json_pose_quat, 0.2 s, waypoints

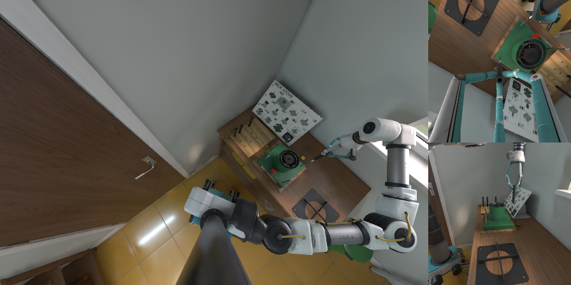R 510 -457 328, 0 0 -100, 43 90 0, 12, tips 0 -13 198, 12 6 198, -10 5 198. Base. Camera 32 10 1142, 34 15 -93, 39 -92 -1
{"arm": {"position": [0.510, -0.457, 0.328], "rotation": [0.002, -0.220, -0.976, 0.001], "gripper": 0.012, "thumb": [0.000, -0.013, 0.198], "index": [0.012, 0.006, 0.198], "middle": [-0.010, 0.005, 0.198]}, "base": [0.000, 0.000, 0.000]}

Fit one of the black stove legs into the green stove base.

{"arm": {"position": [0.504, -0.456, 0.322], "gripper": 0.000, "thumb": [0.000, -0.007, 0.196], "index": [0.001, 0.001, 0.194], "middle": [0.001, 0.001, 0.194]}}
